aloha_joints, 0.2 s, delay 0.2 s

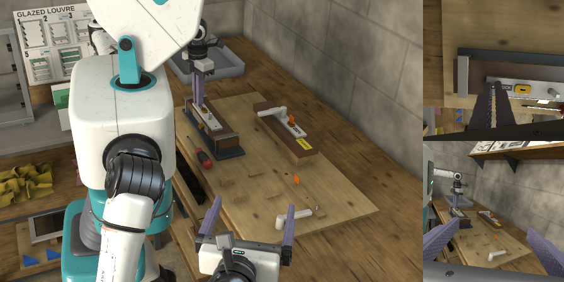R joints -23 34 66 125 -41 93 -48, 266 -304 311, 42 90 -7, 91 -42 5, 128. L joints 99 103 -97 115 88 -92 -144, 300 505 101, 1 1 -100, 40 -92 -1, 7. Torso joints 356. Base. Camera 48 -974 933, 16 81 -56, 98 -20 0
[1.727, 1.797, -1.699, 2.011, 1.539, -1.604, -2.515, 0.06, -0.395, 0.591, 1.160, 2.183, -0.720, 1.622, -0.846, 1.00, 0.356, 0.000, 0.000, 0.000]

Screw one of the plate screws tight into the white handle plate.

[1.749, 1.796, -1.715, 2.007, 1.544, -1.612, -2.903, 0.17, -0.395, 0.591, 1.160, 2.183, -0.720, 1.622, -0.846, 1.00, 0.355, 0.000, 0.000, 0.000]
